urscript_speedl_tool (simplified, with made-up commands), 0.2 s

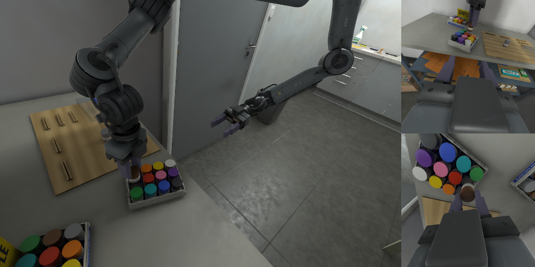R -135 429 336, 0 100 1, -39 1 -92, 32. L 134 424 559, -74 21 -64, -66 0 75, 60. Base. Camera 527, 9 63 77, 99 -14 0

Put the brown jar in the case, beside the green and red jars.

right: speedl(in_tool([0.006, 0.000, 0.012, 0.00, 0.00, 0.00]), a=5)
right: rq_move(255)
left: speedl(in_tool([0.000, 0.000, 0.000, 0.00, 0.00, 0.00]), a=5)
left: rq_move(93)
set_base([0.000, 0.000, 0.00])
